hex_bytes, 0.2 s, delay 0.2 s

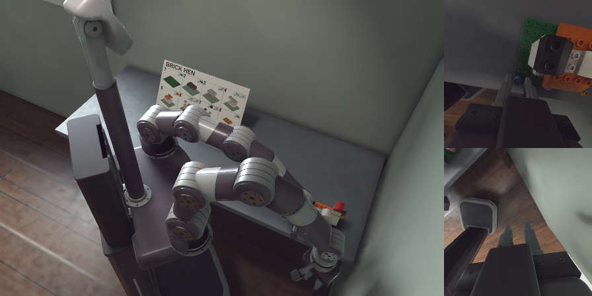R 272 1081 435, 0 100 -1, 64 -1 -77, 27. L 274 1224 705, 9 98 20, 89 1 -46, 28. Base. Camera 1252, 0 75 66, 100 0 0

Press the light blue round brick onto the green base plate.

80680080480080080048B7C87D16FB8087E8803B58800800800
